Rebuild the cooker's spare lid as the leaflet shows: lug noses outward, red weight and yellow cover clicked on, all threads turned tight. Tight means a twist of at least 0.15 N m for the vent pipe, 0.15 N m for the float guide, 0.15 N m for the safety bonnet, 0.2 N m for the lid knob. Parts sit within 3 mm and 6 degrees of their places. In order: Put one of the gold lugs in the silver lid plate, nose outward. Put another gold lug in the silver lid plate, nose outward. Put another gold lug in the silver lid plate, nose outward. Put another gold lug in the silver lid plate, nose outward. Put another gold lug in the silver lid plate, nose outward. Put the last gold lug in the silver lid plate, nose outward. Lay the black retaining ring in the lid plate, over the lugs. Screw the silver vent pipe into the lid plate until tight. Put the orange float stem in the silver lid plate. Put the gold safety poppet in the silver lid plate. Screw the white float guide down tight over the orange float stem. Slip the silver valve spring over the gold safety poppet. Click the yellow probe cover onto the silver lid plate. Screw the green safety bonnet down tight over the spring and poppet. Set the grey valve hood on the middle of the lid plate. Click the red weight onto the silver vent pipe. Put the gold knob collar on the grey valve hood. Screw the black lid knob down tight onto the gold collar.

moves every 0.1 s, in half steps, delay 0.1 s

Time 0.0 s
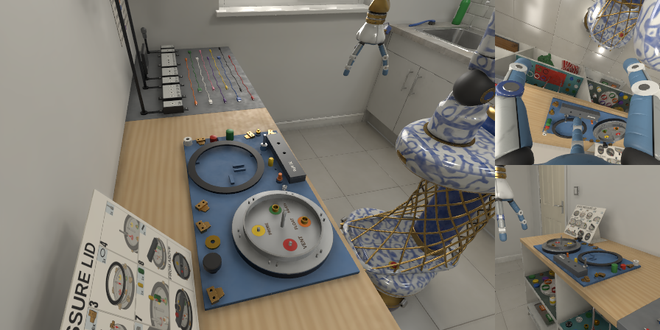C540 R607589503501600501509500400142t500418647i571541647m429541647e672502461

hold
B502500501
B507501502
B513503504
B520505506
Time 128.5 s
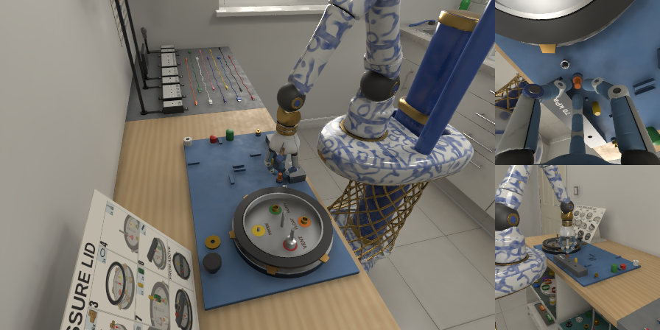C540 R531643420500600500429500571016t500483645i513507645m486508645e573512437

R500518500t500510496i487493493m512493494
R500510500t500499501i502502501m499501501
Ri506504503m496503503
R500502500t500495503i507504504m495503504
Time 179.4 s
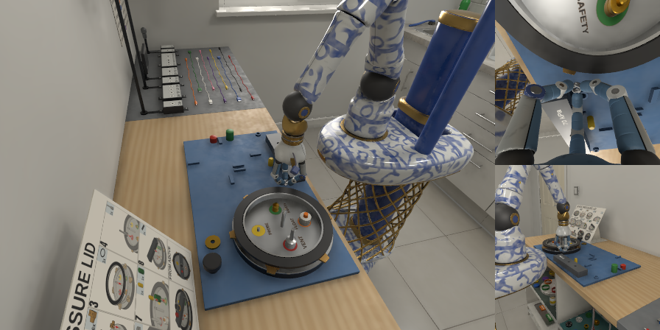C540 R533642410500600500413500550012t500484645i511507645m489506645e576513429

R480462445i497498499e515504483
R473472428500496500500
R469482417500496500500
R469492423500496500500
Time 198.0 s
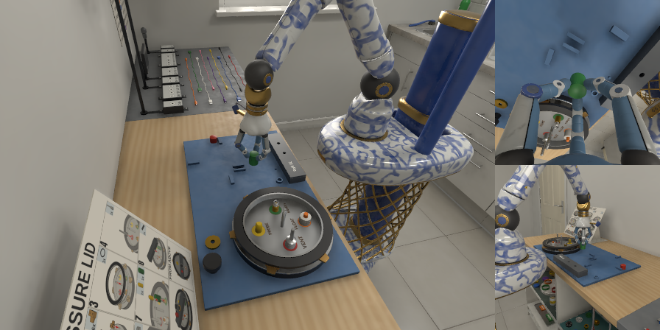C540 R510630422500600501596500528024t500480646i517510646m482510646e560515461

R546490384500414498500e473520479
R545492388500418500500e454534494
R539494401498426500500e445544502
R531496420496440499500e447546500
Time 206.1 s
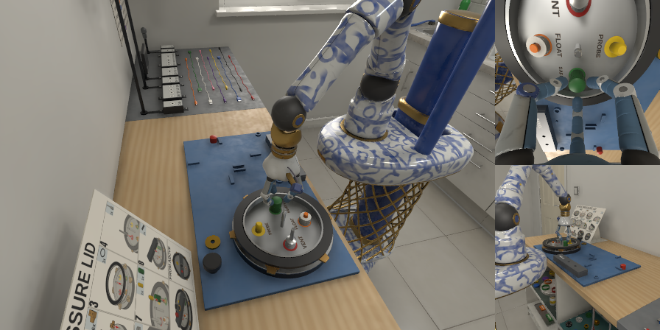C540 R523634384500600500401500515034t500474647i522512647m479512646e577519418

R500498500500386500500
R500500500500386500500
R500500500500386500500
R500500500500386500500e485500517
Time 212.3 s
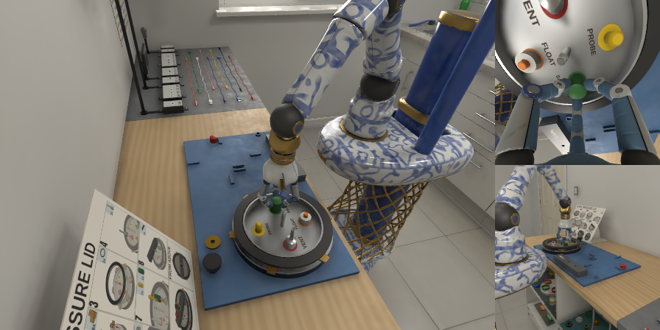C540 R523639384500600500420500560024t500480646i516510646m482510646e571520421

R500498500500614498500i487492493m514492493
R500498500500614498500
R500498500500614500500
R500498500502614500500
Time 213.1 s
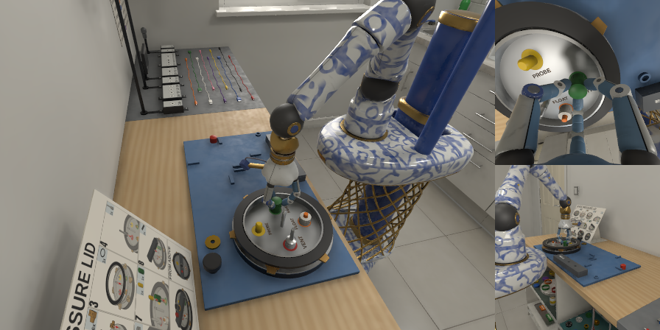C540 R523639384500600500570500571024t500481646i517510646m482511646e581523410

R500500500500584498500t500510496i485493493m513490493e547534446
R500498500500560500500e547538446
R500498500502528500500
hold
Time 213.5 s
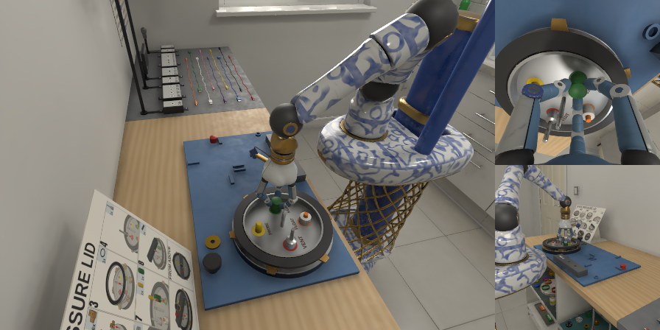C540 R523639384500600500596500528024t500481646i517510646m482511646e589529400

R500498500
Rm512491493
Rt500505498i493497497m506496497
R500496500t500499500i500500501m500501500e507504495
R500490500i501500500m499501500e511504494
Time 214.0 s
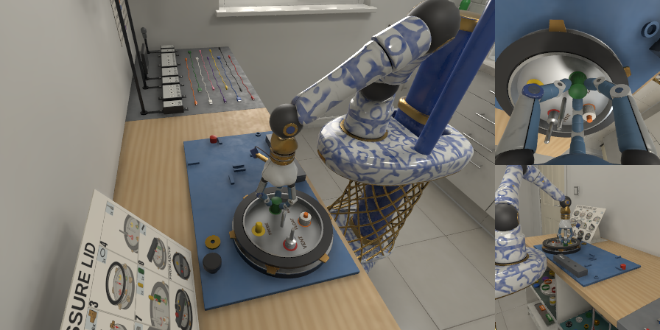C540 R523639384500600501597499525024t500481646i517510646m482511646e590530399

R500482500t500499500i501501500m499501500e513500496
R500480500500470500500t500498500i501501499m499500500e505490507
R500484500500424500500t500497500i502501499m498501500e492480521
R500490500500396502500t500497500e485474528
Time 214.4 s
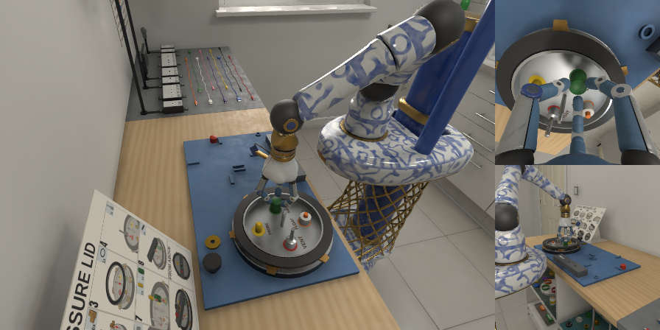C540 R523636384500600500596500528028t500479646i519511647m481512646e592530399

R502496500498386500500t500498500e477472534
R502498502500386500500m499500500
R498498502500386502500t500499500
R500498500500386502500m499500500
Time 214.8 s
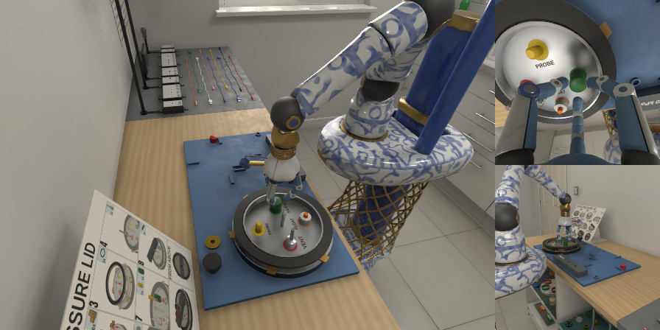C540 R524634384500600500540500591033t500475647i521512646m479513646e587525405

R500500500500386500500
R500500500500386500500
R500500500498386500500
R500498500500386500500
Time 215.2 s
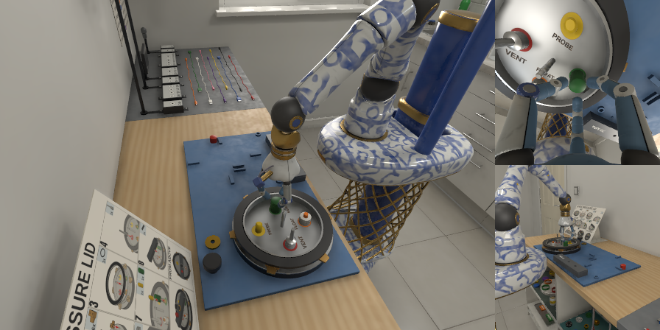C540 R523635384500600501457499590034t500475647i522512646m478513646e582522412

R500498500500386500500
R500498500500386500500
R500500502500388500500
R500500500498388500500
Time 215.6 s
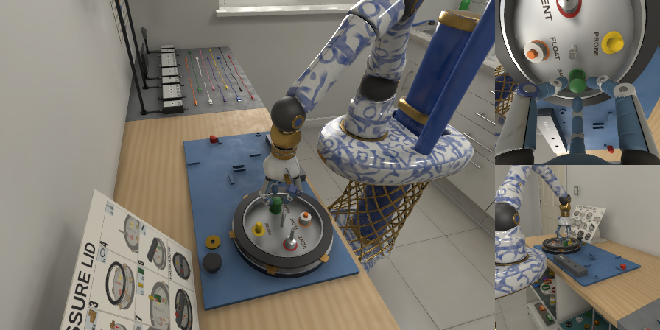C540 R524634384500600500407500537034t500475647i522512646m478513646e577520417

R500500500498386500500
R500498500500386500500
R500500500500386500500
R500500500500386500500
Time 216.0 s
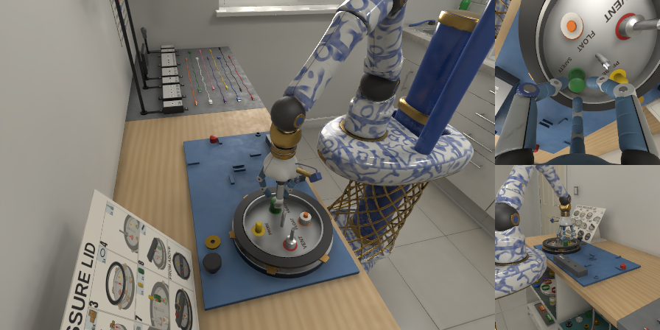C540 R524634384500600500416500445034t500475647i522512646m478513646e572519423

R500500502500386502500
R500498502500386502500
R500498500500386500500
R500500500500388500500
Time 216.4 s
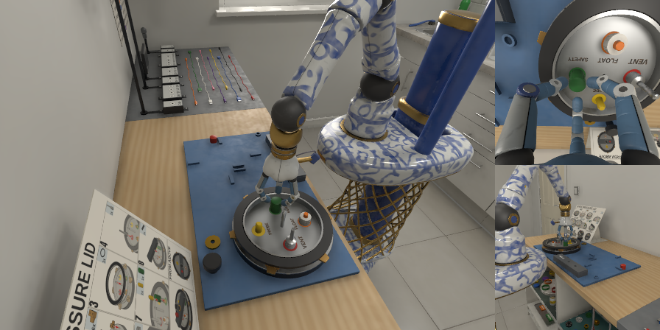C540 R523634384500600500487500401034t500475647i522512646m478513646e568518428

R500500500500388500500
R502500500500386500500e483502515
R500500500500386500500
R500500500500386502500
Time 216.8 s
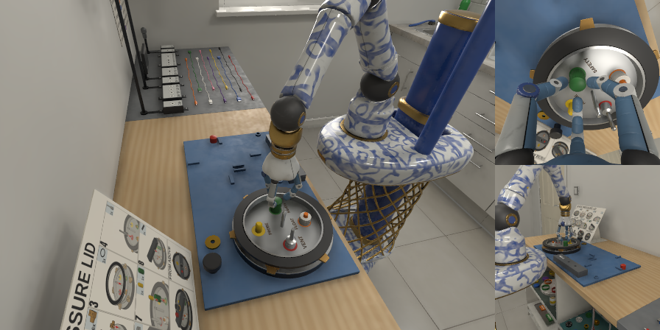C540 R523634384500600500565500424034t500475647i522512646m478513646e564519432

R500500502500386502500
R500500500500386500500
R500500500500386500500
R500500500500386500500
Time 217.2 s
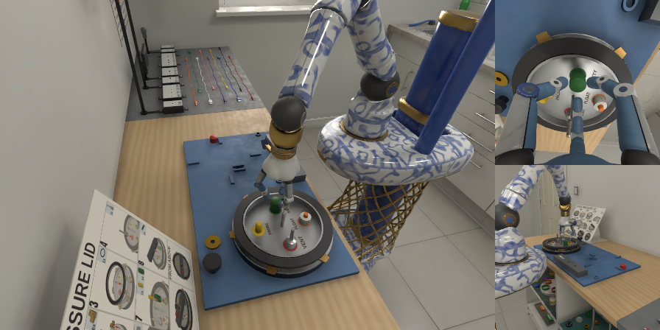C540 R523634384500600500599500489034t500475647i522512646m478513646e559520437

R500500500500386500500
R500500500500396500500
R502500502500408500500e465522536
R504502503500418500500e440542558
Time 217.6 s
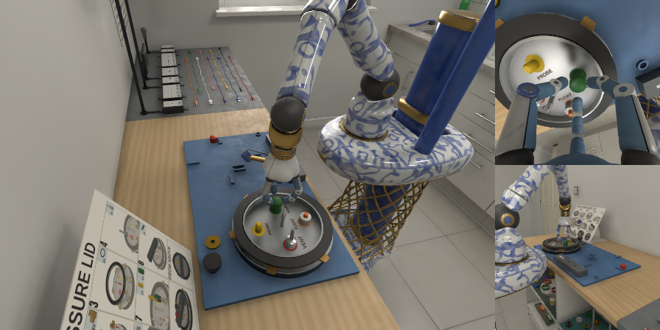C540 R523635384500600501568499574034t500475647i522512646m478513646e553523442

R498506502498446500500e442548552
R496514499498480500500e462536528
R500518498e478522508
R502516500e485516503
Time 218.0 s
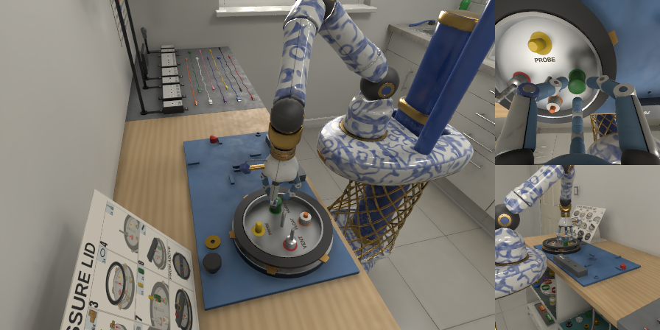C540 R523636384500600500532500595034t500475647i522512646m478513646e543531451

R500510502e491510502
Re498504502
hold
hold
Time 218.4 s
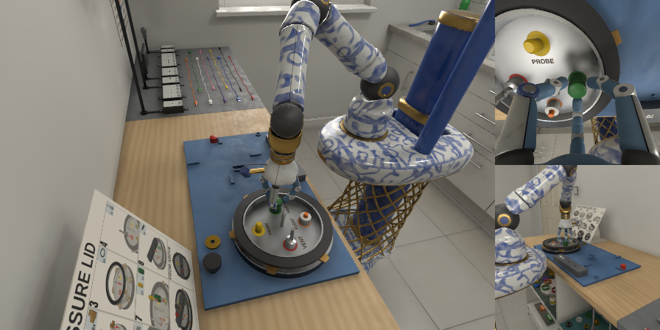C540 R523638384500600500533500594034t500475647i522512646m478513646e541533451

Rt500504500i496498500m503498500
Rt500505500m504498500
Rt500505500i496498500m504498500
Ri496498500m504498500
Rt500502499i498498499m502498499
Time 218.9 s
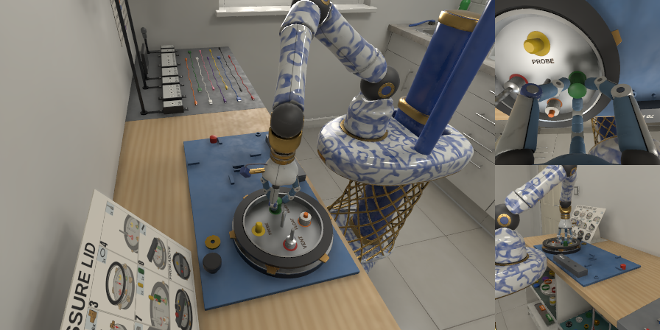C540 R523638384500600500533500594028t500478647i519511647m480511647e541533451

Rt500509496i489494495m510494495
Rt500515493i482489490m518489490
Rt500518491i479488487m521488487
R500500500500518500500t500517492m520488488
R500498500500562500500
R500498500500600500500
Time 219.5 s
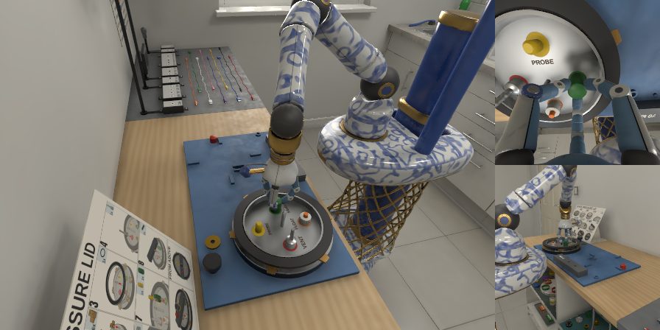C540 R523639384500600500535500594023t500480646i517510646m482510646e541533451

R500498500500614500500
R500498500500618500500
R500498500500618500500
R500498500500616500500
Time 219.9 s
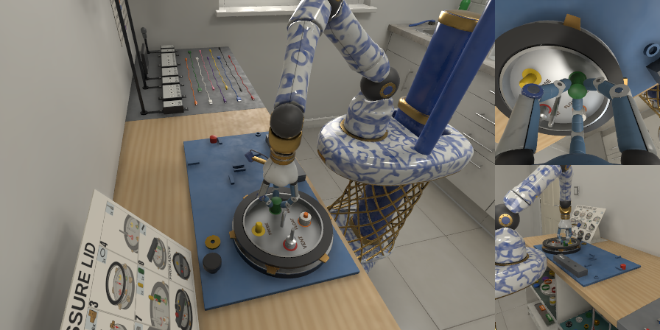C540 R523639384500600500593500537023t500480646i517510646m483510646e547528446

R500498500500616498500
R500498500500618498500
R500498498500618500500
R500498500500616500500
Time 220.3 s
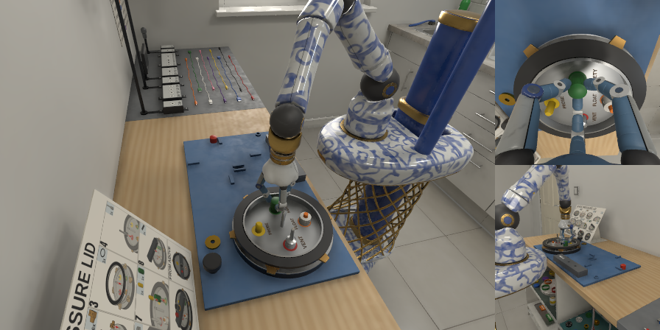C540 R524639384500600500588499453023t500480646i517510646m483510646e553524440

R500498500500616500500
R498498500500616498500
R498498500500616498500
R500498500500616500500
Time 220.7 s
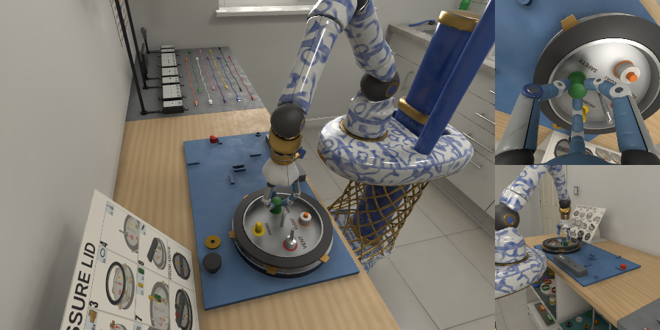C540 R524639384500600500521500402023t500480646i517510646m483510646e558522435

R500498500500616500500
R500498500500618500500
R498498500500616500500
R500498500500616500500
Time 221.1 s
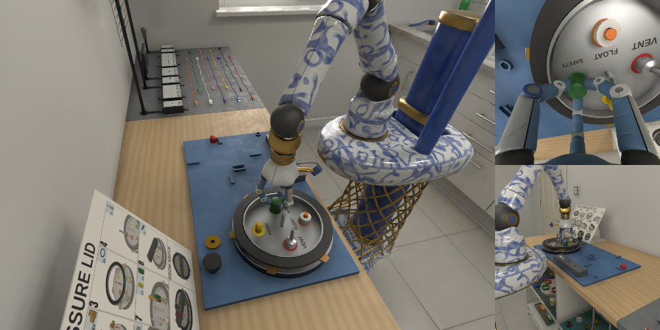C540 R524639384500600500438500421023t500480646i517509646m483510646e563520429

R498498500500618500500
R500498500500616500500
R500498500500616500500
R498498500500616500500i478492488m517485489
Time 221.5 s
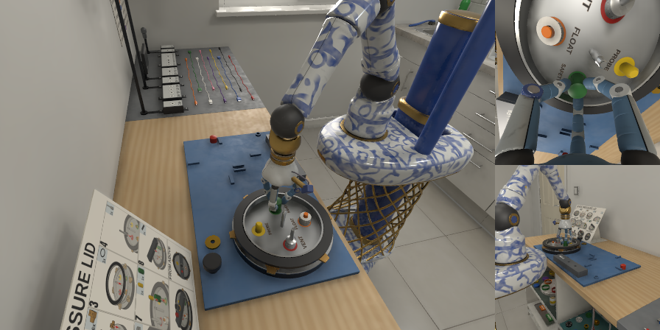C540 R524639384500600500400500497024t500480646i518508646m484512646e568520424

R498498498500618500500i476496488m514482490
R500498500500600500500i475499489m512480490
R500496500500556500500i474501489m511478490
Ri476504490m511475489
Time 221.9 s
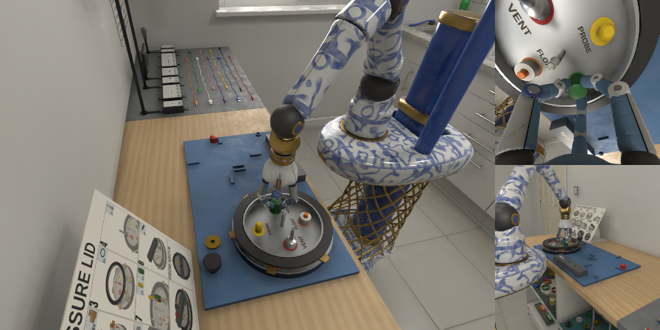C540 R523639384500600500429500570023t500481646i518502645m487517645e572521419

R502496502i476506490m509472488
hold
Rt500510496i485502495m507482494
Rt500502499i497501499m501497499
R502494502t500499500i501500500m499500500
R502494502t500499500i501501500m498500500
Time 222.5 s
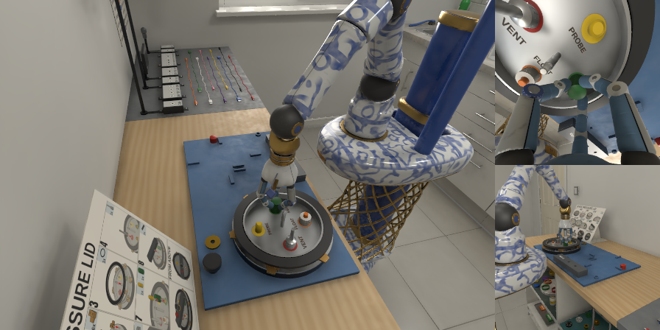C540 R523639384500600500434500576024t500480646i518501645m488518645e573521418

R502488502t500499500i501502500m498500500
R502474502t500498500i501502500m498501500
R501466504500498500500t500493499i506508500m492501500
R501468514500492500500t500487500i510512501m486502501
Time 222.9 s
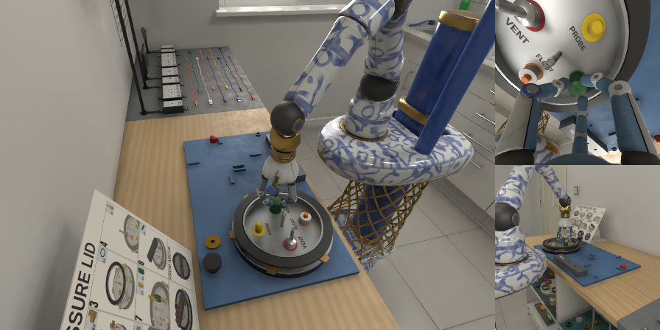C540 R524636384500600500435500576028t500478647i521502645m486519646e574519420

R504476533500484500500t500483500i514515501m481503501
R509482559500472500500t500482500i515514501m481505501
R513490582500460500500t500482500i516513500m481507500
R517496605500448500500t500486500i513510500m486506500
